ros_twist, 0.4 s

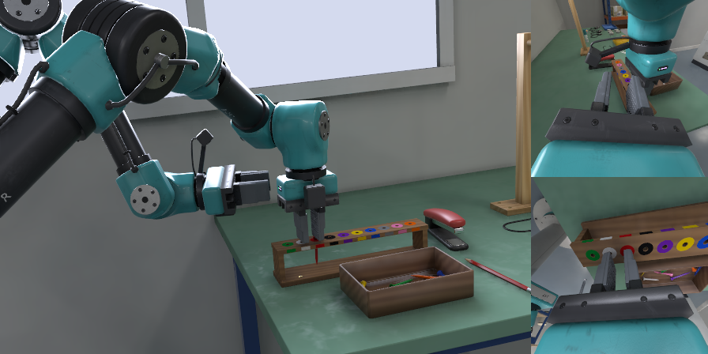R 703 44 935, -1 0 -100, 98 -20 -1, 17. L 661 129 1011, 87 -50 1, -48 -85 -22, 26. Camera 212 -814 1286, 42 87 -24, 89 -45 -9

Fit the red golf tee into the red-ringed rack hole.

right_twist: {linear: {x: -0.001, y: 0.001, z: 0.021}, angular: {x: 0.00, y: 0.00, z: 0.00}}
right_gripper: {position: 0.017}
left_twist: {linear: {x: 0.000, y: 0.000, z: 0.000}, angular: {x: 0.00, y: 0.00, z: 0.00}}
left_gripper: {position: 0.026}
